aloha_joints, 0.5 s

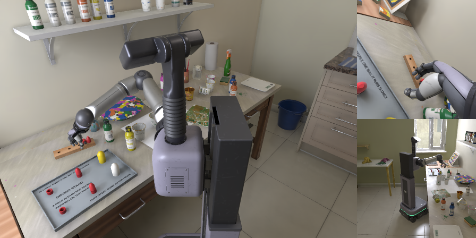R joints 133 57 41 114 -113 -67 90, 516 -245 112, 0 0 -100, 86 -51 0, 35, tips 12 16 104, 20 63 105, 5 63 106, -8 34 55. Torso joints 661. Base. Camera 20 554 784, 3 -83 -55, -100 -2 -2
[2.316, 1.000, 0.724, 1.991, -1.975, -1.170, 1.566, 0.43, 0.012, 0.016, 0.104, 0.020, 0.063, 0.105, 0.005, 0.063, 0.106, -0.008, 0.034, 0.055, 0.661, 0.000, 0.000, 0.000]

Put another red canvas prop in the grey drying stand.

[2.298, 1.030, 0.648, 1.733, -1.935, -1.242, 1.649, 0.43, 0.012, 0.016, 0.104, 0.020, 0.063, 0.105, 0.005, 0.064, 0.106, -0.008, 0.034, 0.056, 0.661, 0.000, 0.000, 0.000]
